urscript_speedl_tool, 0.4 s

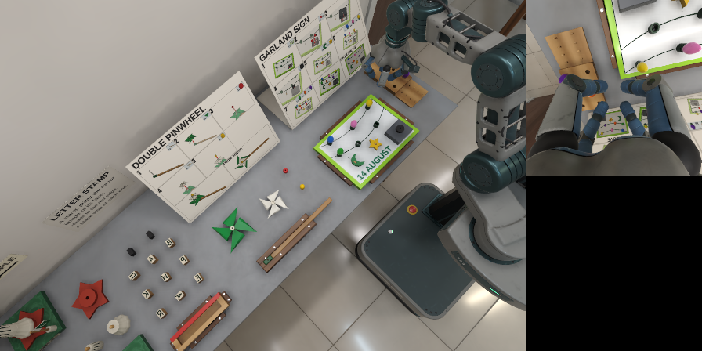R 288 928 653, 0 100 -1, -97 0 26, 37, tips 0 -28 157, 28 0 157, 0 28 157, -28 0 157. Base. Camera 1040, -10 94 32, 99 11 0

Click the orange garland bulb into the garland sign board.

speedl(in_tool([-0.138, -0.039, 0.121, 0.00, 0.01, 0.07]), a=5)
rq_move(195)
set_thumb([0.000, 0.000, 0.000])
set_index([0.000, 0.000, 0.000])
set_middle([0.000, 0.000, 0.000])
set_ring([0.000, 0.000, 0.000])
set_base([0.000, 0.000, 0.000])
